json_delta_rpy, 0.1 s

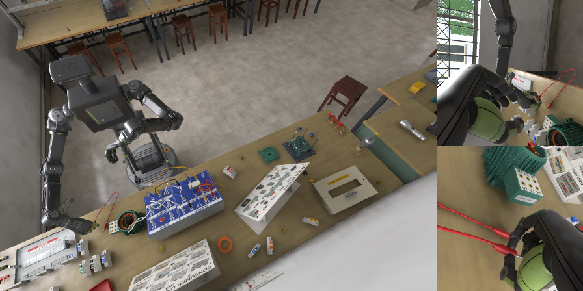R 598 -311 814, 2 5 -100, 65 76 5, 0, tips 17 36 105, 20 56 108, 6 44 64, -10 41 57, -21 41 52. L 467 20 1143, 47 -35 -81, 59 81 -1, 25, tips 15 -27 124, 21 -67 126, 4 -66 125, -13 -67 122, -28 -69 109. Base. Camera 1100 312 2018, -48 19 -86, 43 90 -4

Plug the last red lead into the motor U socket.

{"right": {"position": {"x": -8.2, "y": 8.6, "z": 24.6}, "rotation": {"roll": 2.0, "pitch": 0.4, "yaw": -1.5}, "little": {"little_x": -0.4, "little_y": 1.0, "little_z": -0.8}}}
